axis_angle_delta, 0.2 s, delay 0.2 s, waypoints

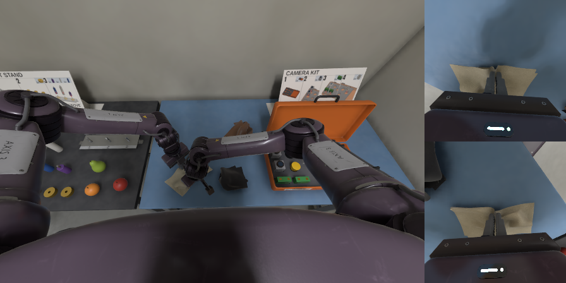R 355 71 27, 16 15 -98, -68 74 0, 3. L 417 128 27, -15 -14 -98, 67 -74 0, 3. Base. Head -3 58. Camera 125 -2 724, 52 -3 -85, -5 -100 0

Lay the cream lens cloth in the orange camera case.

right position: 0.0 0.0 5.0; rotation: -0.29 0.46 -0.84 0.6; gripper: 0.5
left position: 0.0 0.0 5.0; rotation: 0.07 -0.51 0.86 0.6; gripper: 0.5
base: 0.0 0.0 0.0
head: 0.2 -1.0
